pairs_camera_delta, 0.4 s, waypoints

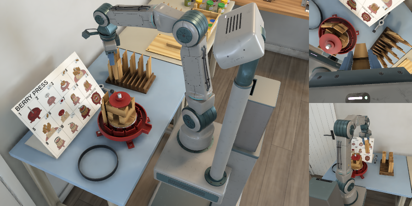R -191 -193 1297, -2 64 77, -28 -74 61, 39. Base. Camera 1146, 0 -68 -73

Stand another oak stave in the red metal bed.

position x=-26 y=+96 z=-113 rotation rx=+1.3 ry=-15.3 rz=-15.3 grip=-10 | base forward=+0 left=+0 turn_left=+0.0
